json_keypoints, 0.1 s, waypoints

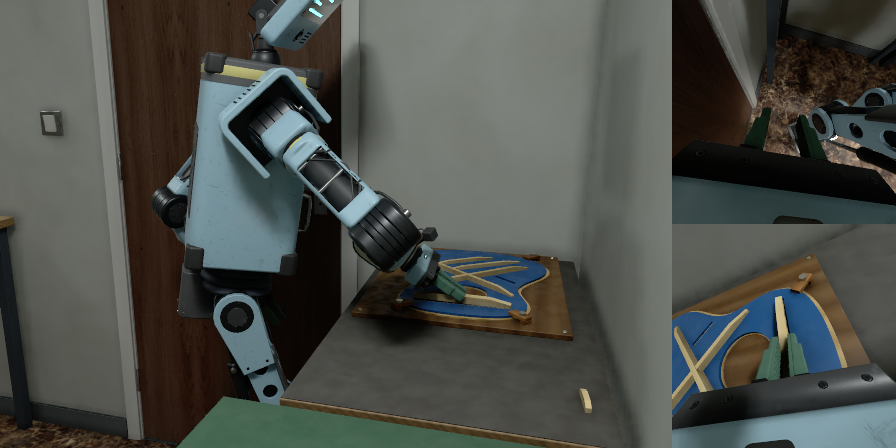R 390 -300 895, 76 -34 -56, -50 -86 -15, 12. L 73 281 628, 56 -32 -76, -50 -87 -1, 36. Base. Camera -171 -1460 1360, 23 94 -24, 97 -24 0
{"right": {"points": [299.6, -259.2, 962.0, 398.2, -286.7, 897.4, 382.5, -313.9, 892.7]}, "left": {"points": [5.8, 319.0, 719.4, 59.4, 256.4, 627.7, 87.4, 305.0, 628.0]}, "base": [0.0, 0.0, 0.000]}

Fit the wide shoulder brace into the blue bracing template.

{"right": {"points": [299.0, -260.6, 959.4, 394.7, -293.1, 893.9, 384.7, -310.3, 891.0]}, "base": [0.3, -0.1, 0.000]}
